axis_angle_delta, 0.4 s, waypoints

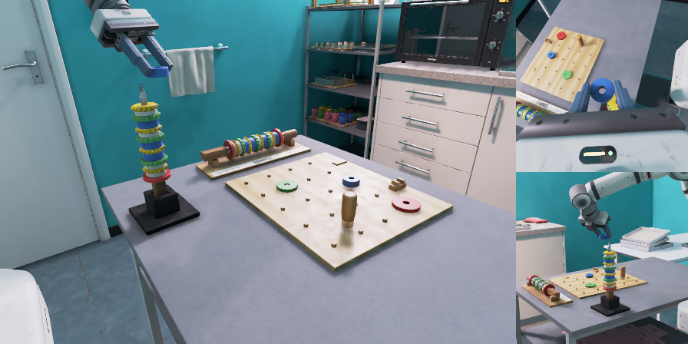R 448 321 316, 26 -65 -71, -93 -37 -1, 41. Base. Camera 227 -328 389, 51 75 -42, 81 -58 -4

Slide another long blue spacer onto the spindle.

position: -3.6 0.3 -0.3; rotation: -0.03 0.13 -0.99 3.0; gripper: 3.1
base: 0.0 0.0 0.0
